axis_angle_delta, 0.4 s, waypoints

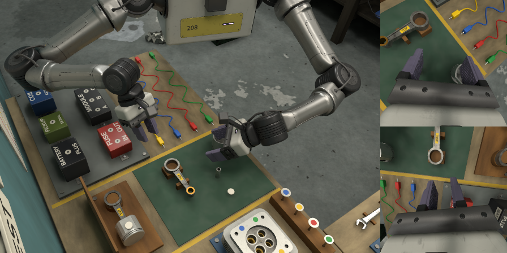R 416 -272 133, 38 25 -89, 56 -83 0, 29. L 458 -84 81, -35 -69 -63, -89 45 -1, 75. Base. Camera 1018 -331 852, -63 19 -75, 24 97 4

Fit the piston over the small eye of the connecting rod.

right position: 0.0 0.0 0.0
left position: -4.4 4.6 -0.4; rotation: -0.41 0.30 -0.86 18.4
base: 0.0 0.0 0.0
